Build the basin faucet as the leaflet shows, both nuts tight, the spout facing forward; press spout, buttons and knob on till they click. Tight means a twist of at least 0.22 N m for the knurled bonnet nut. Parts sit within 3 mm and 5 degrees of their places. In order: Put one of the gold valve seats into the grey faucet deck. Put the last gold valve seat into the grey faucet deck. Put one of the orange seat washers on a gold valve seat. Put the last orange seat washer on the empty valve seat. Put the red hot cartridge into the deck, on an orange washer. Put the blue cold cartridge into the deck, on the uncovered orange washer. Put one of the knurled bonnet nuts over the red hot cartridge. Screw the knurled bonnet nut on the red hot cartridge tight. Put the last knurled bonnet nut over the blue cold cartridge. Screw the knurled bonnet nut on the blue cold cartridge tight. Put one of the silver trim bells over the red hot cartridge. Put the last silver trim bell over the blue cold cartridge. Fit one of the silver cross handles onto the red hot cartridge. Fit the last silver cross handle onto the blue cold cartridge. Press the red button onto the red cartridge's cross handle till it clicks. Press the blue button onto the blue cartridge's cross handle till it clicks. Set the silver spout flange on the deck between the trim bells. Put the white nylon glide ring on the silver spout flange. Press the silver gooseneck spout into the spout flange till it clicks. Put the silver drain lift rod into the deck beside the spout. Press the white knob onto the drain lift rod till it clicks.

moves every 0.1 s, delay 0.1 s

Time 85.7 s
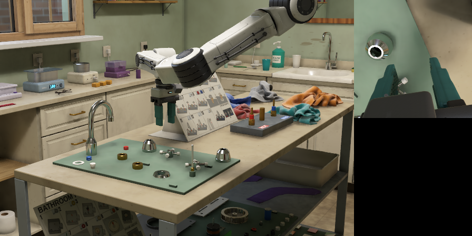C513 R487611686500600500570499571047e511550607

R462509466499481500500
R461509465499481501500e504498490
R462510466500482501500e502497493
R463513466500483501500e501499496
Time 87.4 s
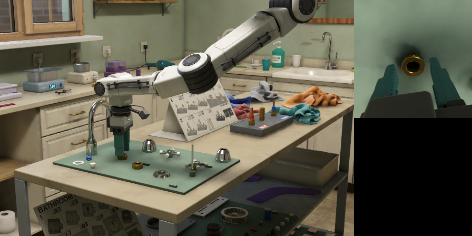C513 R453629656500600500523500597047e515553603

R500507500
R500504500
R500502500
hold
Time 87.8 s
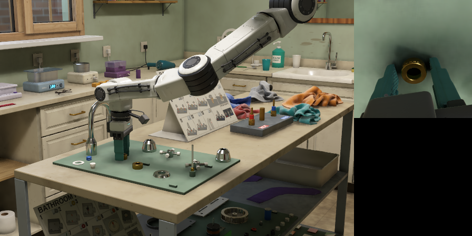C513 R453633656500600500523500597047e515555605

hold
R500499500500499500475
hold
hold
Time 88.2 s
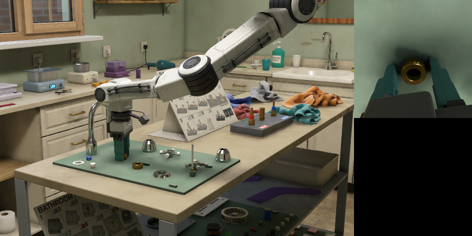C513 R453633656500600500522500598047e515555605

hold
hold
hold
hold
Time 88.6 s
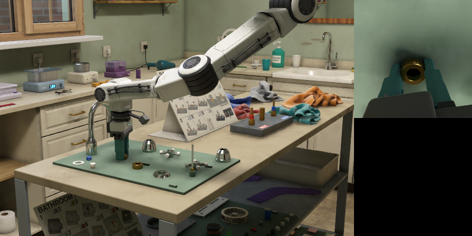C513 R453633656500600500522500598032e515555605

hold
R501492501
R504483503
R512477509500498500500e499492491
R521476516500496500500
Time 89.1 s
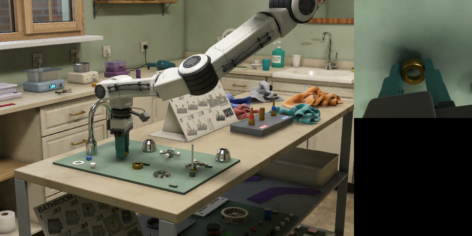C513 R454629657500600500522500598032e515554603

R530478523499494500500
R536480528500492499500
R540483531500490499500
R541485531500489499500e502507505
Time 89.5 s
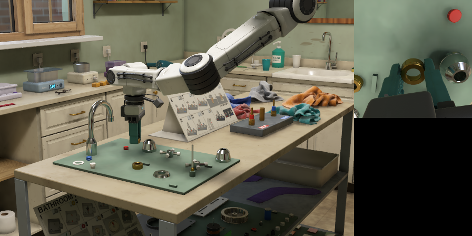C513 R466620666500600500513500599032e516554601

R541487532500489499500e501507508
R541487532500489499500
R542488532500489500500
R542489532500489500500
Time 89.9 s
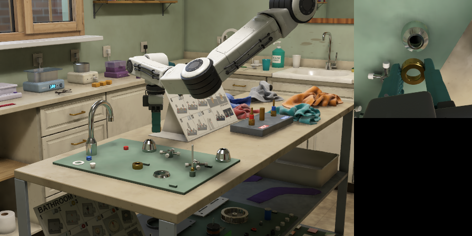C513 R483614680500600500496500600032e517557604

R542489532500489499500
R541490532500489499500e494502522
R541490532500490500500e487493523
R541490532500490500500e484490526
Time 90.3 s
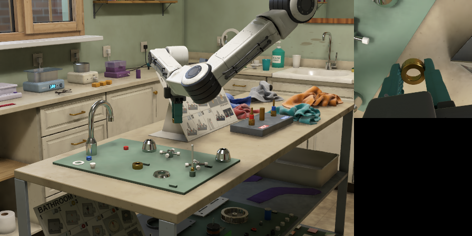C513 R502609694500600500480500598032e517561613

R542491532500489499500e484489530
R542491532500489499500e486489534
R542491532501489500500e487487537
R542492532501489500500e492492540
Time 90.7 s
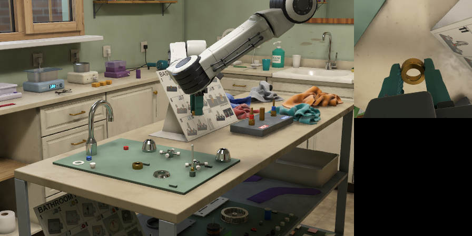C513 R520605707500600499465501593032e510557626

R542492532500489499500e494491544
R542493532500489499500e499495546
R542493532500489500500e506502546
R542494532500489500500e513507547
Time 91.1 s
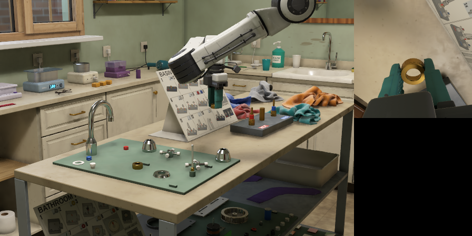C513 R538602722500600500450500586032e508553645

R542495532500489500500e515506546
R542496532501489500500e518505545
R542498533501489500500e521505544
R541500531500490500500e523504542
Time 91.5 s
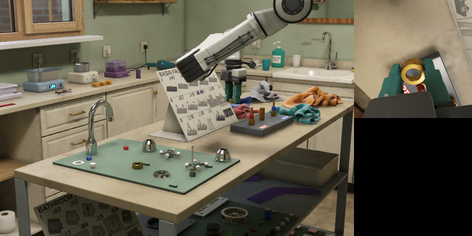C513 R556600736500600499436500577032e514555666

R536505527500491500500e523504535
R529509522501492500500e520505526
R518511514501494500500
R509512507501497500500
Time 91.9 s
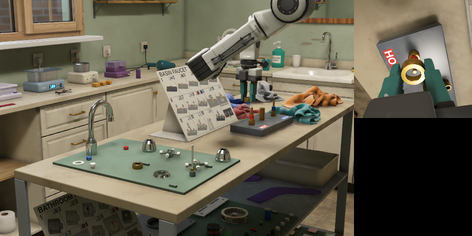C513 R572602748500600499425500567032e524557682

R504508503
hold
hold
hold
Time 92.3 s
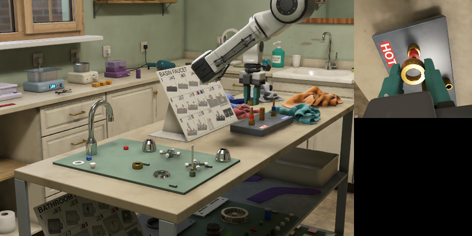C513 R574605750500600500424500565032e526559683

hold
R501503503
R503507505
R503513504
R501517501
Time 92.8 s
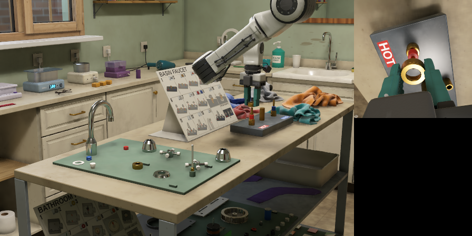C513 R575608751500600500424500565032e527559684

R500519500
R500518500e503505497
R500514500e502502498
R500509500
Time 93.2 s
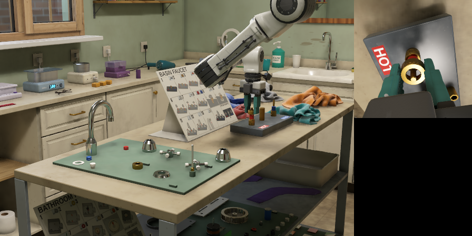C513 R575616751500600500424500565032e529562682

R500506500
R500505500
R500503500
R500503500
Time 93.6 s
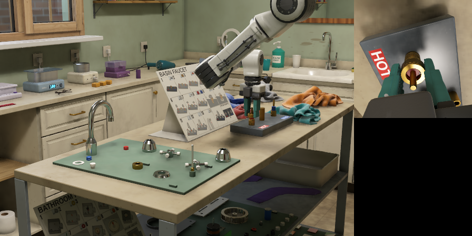C513 R575618751500600500424500565032e530563682

R500503500
R500504499
R500504499
R500503500
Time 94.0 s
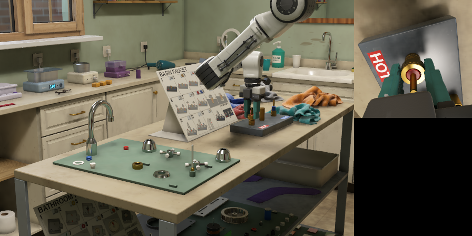C513 R575620751500600500424500565032e530564681

R500503500
R501503500
R501503500
R500502500
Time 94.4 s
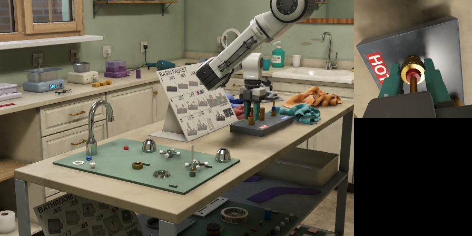C513 R575622751500600500424500565032e530564681

R500501500
hold
hold
R500500500500522500500e494491504
R500500500500545500500
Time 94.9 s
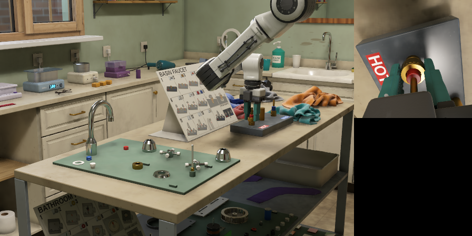C513 R575622751500600500426500568032e531565681

R500500500500553500500e489482509
R500500500500554500500
R500500500500554500500e491481509
R500500500500553500500
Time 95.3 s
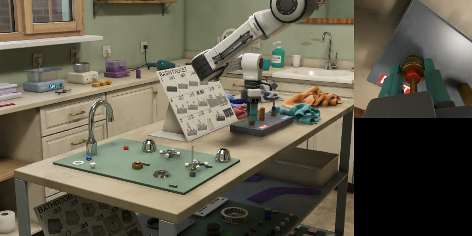C513 R575622751500600500497500600032e526558684

R500500500500553500500e493482509
R500500500501554500500
R500500500501554500500e495483509
R500500500501554500500
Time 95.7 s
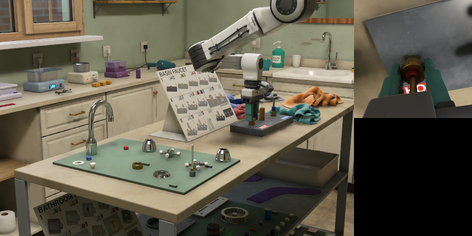C513 R575622751500600500570500572032e523550688

R500500500501554500500
R500500500501554500500e497485508
R500500500500554500500
R500500500500554500500
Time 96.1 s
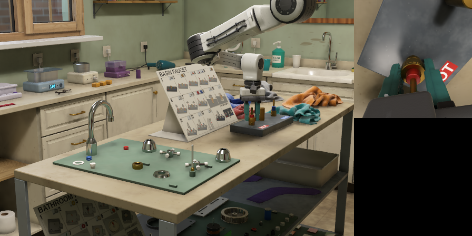C513 R575622751500600500600500499032e522543691

R500500500501554500500e499486507
R500500500501554500500
R500500500501553500500
R500500500501553501500e500488507
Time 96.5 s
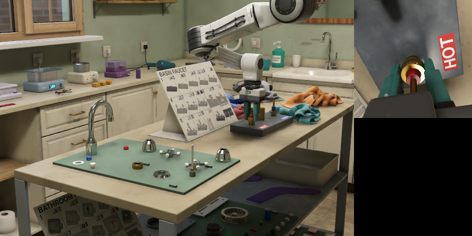C513 R575622751501600500568499427032e521537694

R500500500501554501500
R500500500501554500500
R500500500501554500500e500488505
R500500500501554500500
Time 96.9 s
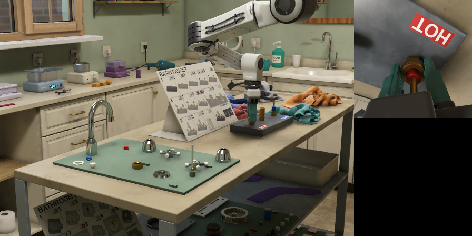C513 R575622751500600499494499400032e521533696

R500500501501554500500
R500500501501554500500e501492504
R500500500501554500500
R500500500501554500500e500491503
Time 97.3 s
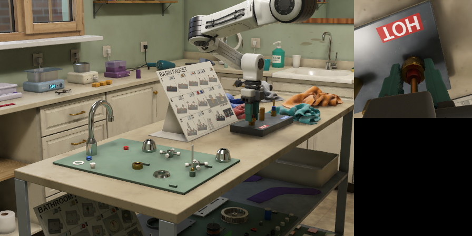C513 R575622751500600499424499436032e522529699

R500500500501554499500
R500500500501554499500e500493503
R500500500501554499500
R500500500500550500500
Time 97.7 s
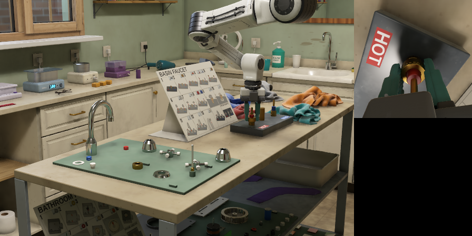C513 R575623751500600500401500511032e522526701

R500500500500531500500e501496502
hold
R500500500500502500500
hold
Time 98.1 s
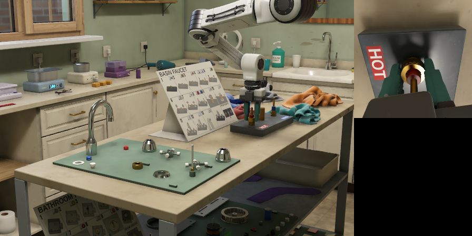C513 R575623751500600500412500547032e522524701

hold
R500500500500500500510
R500500500500500500509
hold
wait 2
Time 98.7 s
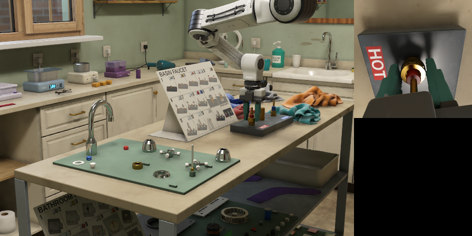C513 R575623751500600500412500547041e522524701

hold
R500500500500496500500
R500500500500477500500
R500499500500457500500e499506497
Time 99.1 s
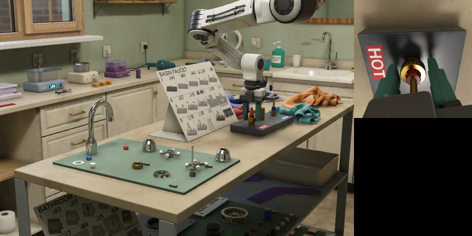C513 R575623751500600500409500541041e522524701

R500499500500447500500e499505497
R500499500500445500500
R500500500500445500500e499506497
R500500500500446500500
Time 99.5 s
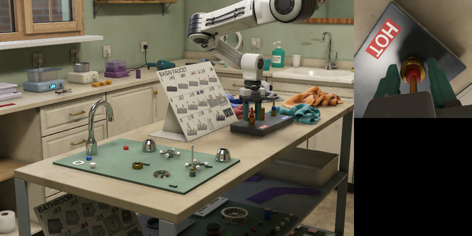C513 R575623751500600500406500465041e522527700

R501499500500446500500e499506497
R500500500500445500500
R500500500500445500500e499509495
R500500500500445500500
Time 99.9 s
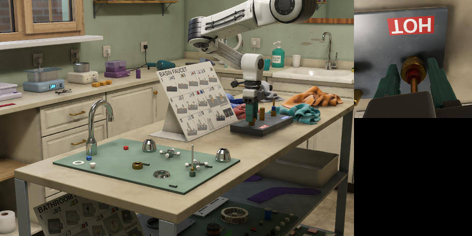C513 R575623751500600500462500408041e521530698

R500500500500446500500e500509496
R501500500500446499500
R500499500500445500500e500510495
R500500499499445500500
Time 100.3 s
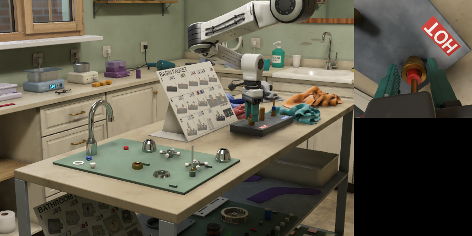C513 R575623751500600500542500409041e521535696

R500500500499445500500e501510495
R500500500500445500500
R500499500500446500500e501512494
R500500499500446500500
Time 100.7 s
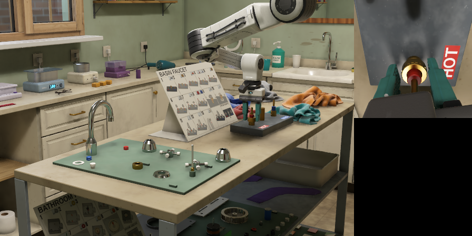C513 R575623751500600500595500469041e521540693

R500500500500445500500e502513494
R501500500500445500500
R501500500500446500500e503514493
R500500500500446500500
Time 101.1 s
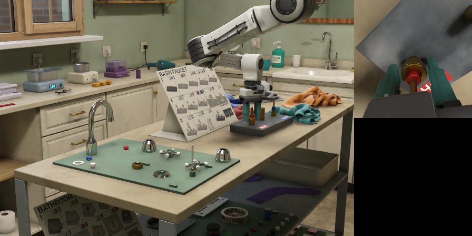C513 R575623751500600500587500549041e522546690

R500500500500445500500e504515492
R500500500500445500500
R500499500500446500500e506516492
R500500499500446500500
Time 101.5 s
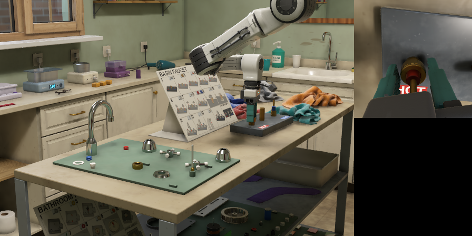C513 R575623751500600500524500597041e524553687

R500500500500445500500e508517492
R501500500500449500500
R500500500500468500500
hold
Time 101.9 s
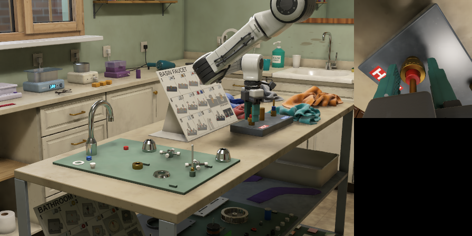C513 R575623751500600500451500587041e528560683

hold
R501499500500500500481
hold
R500500500
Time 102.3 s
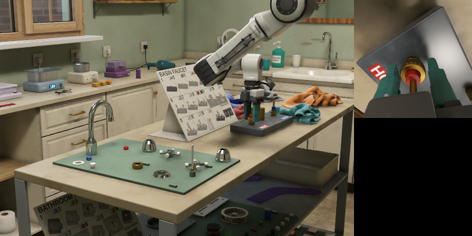C513 R575623751500600500447500585041e528561683

hold
hold
hold
hold
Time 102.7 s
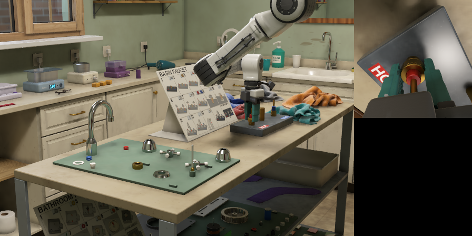C513 R575623751500600500447500585032e528561683

hold
R500500500500504500500
R500500500500523500500e494490505
R500500500500544500500
R500500500500553500500e491481509
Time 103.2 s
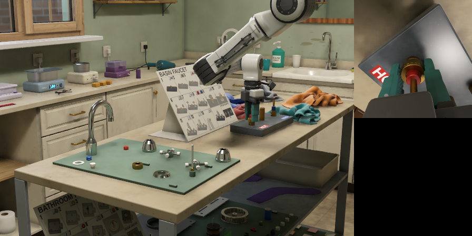C513 R575623751500600500460500592032e527560683

R500500500501554500500
R500500500501554500500e493482508
R500500500501555500500
R500500500501555500500e494483508
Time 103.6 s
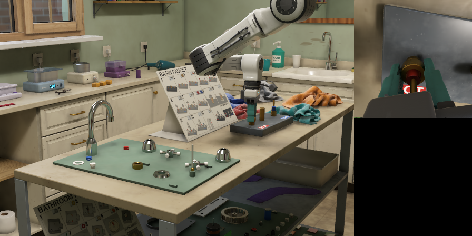C513 R575623751500600499538500593032e524552687

R500500500501555500500
R500500500501555500500
R500500500501555500500e497484507
R500500500500555500500
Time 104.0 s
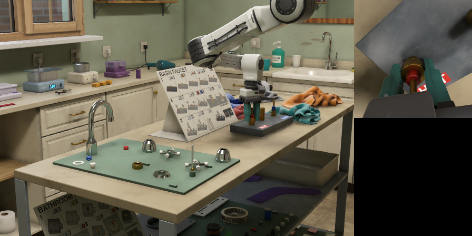C513 R575623751500600500594500535032e522545691

R500500500500554500500
R500499500500554500500e498486507
R499499500500555500500
R499499500500555500500e498487505
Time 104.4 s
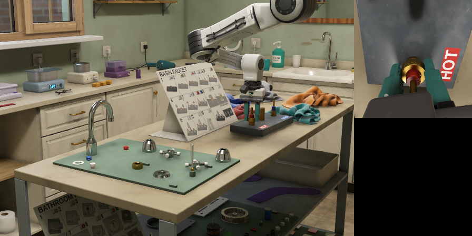C513 R575623751500600500589500455032e521539694

R499499500500555500500
R499499500500555500500e499488505
R499499500501554500500
R499499500501554500500e500489505
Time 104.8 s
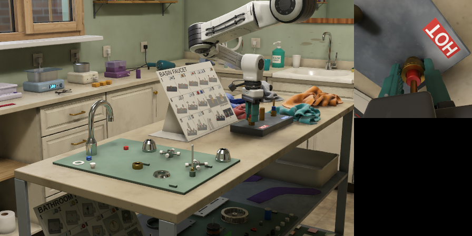C513 R575623751500600500527500404032e521534696

R499499500501555500500
R499499501501555500500e501490505
R499499501501555500500
R499499501501555500500e500491504
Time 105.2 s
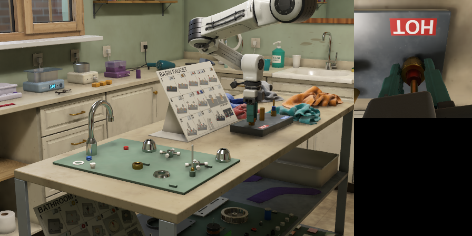C513 R575623751500600499448499414032e522530699

R499499501501554500500
R499499501501554500500e500492503
R499499501501555500500
R500499501501555500500e501492503
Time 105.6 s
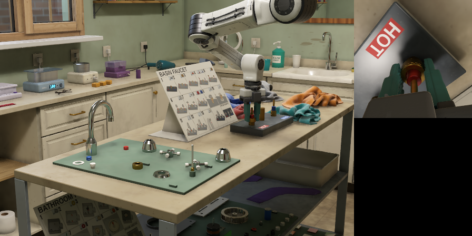C513 R575623751500600499402500479032e522527700

R500499501501551499500
R500499501501532499500
hold
R500499501500502500500
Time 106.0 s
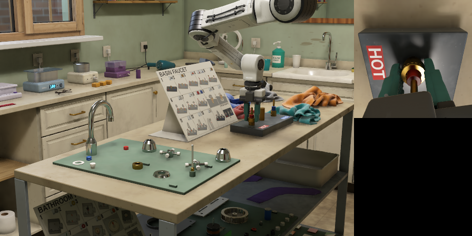C513 R575623751500600500411500546032e522525701

hold
hold
R500499501500499500510
R500499501500499500509
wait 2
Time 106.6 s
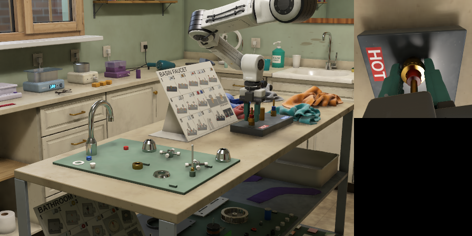C513 R575623751500600500412500548032e523525701

hold
hold
R500500499500496500500
R500500499500477500500e500501500
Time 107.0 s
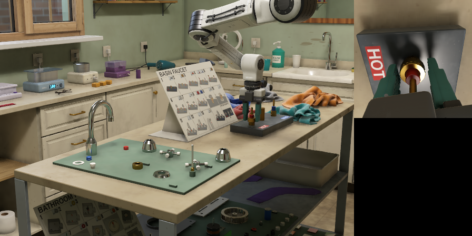C513 R575623751500600500412500547041e523524701

R500500500500457500500
R500500500500447500500e499506497
R500500500500445499500
R501499500500445499500e499506497
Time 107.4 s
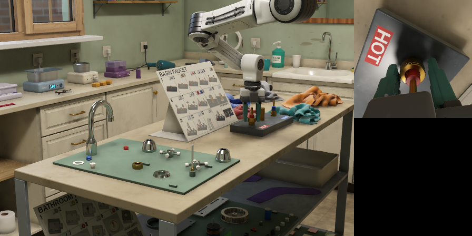C513 R575623751500600500401500485041e522526700

R500500499499446500500
R500499500500446500500e500506498
R500500500500445500500
R500500500500445500500e500508497
